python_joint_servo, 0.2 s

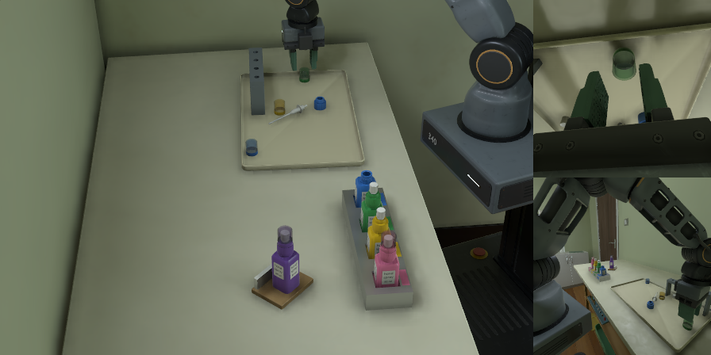R joints 52 33 98 0 50 53, 354 -376 56, -1 0 -100, -97 26 1, 36. Torso joints 408. Base. Camera 1086 1373 1082, -27 -76 -58, -93 36 -3
arm.servo_j([0.905, 0.570, 1.711, -0.008, 0.867, 0.931])
arm.gripper.move(0.036)
torso.move(0.408)
base.move(0.000, 0.000, 0.000)

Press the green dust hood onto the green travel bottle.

arm.servo_j([0.904, 0.573, 1.707, -0.007, 0.870, 0.932])
